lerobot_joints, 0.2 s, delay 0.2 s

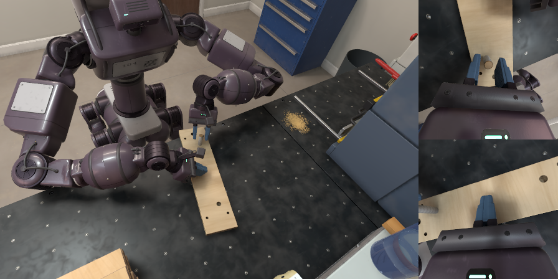R joints 83 50 -48 110 -114 50 5, 705 16 898, 32 73 -61, 92 -39 0, 0. L joints 84 57 -44 135 -119 94 54, 587 81 922, 37 -24 -90, -55 -84 0, 31. Torso joints 103. Camera 1045 -257 1635, -47 39 -79, 52 85 11
{"right_j1.pos": 83.1, "right_j2.pos": 50.2, "right_j3.pos": -48.4, "right_j4.pos": 110.2, "right_j5.pos": -114.0, "right_j6.pos": 49.5, "right_j7.pos": 4.8, "right_grip.pos": 0, "left_j1.pos": 83.9, "left_j2.pos": 56.6, "left_j3.pos": -43.8, "left_j4.pos": 135.4, "left_j5.pos": -119.2, "left_j6.pos": 93.7, "left_j7.pos": 53.7, "left_grip.pos": 33, "t1.pos": 103.0}

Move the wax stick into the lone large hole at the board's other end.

{"right_j1.pos": 83.1, "right_j2.pos": 50.0, "right_j3.pos": -48.8, "right_j4.pos": 110.0, "right_j5.pos": -114.2, "right_j6.pos": 50.0, "right_j7.pos": 4.9, "right_grip.pos": 0, "left_j1.pos": 82.8, "left_j2.pos": 55.5, "left_j3.pos": -45.5, "left_j4.pos": 133.4, "left_j5.pos": -122.2, "left_j6.pos": 92.1, "left_j7.pos": 52.3, "left_grip.pos": 28, "t1.pos": 101.9}
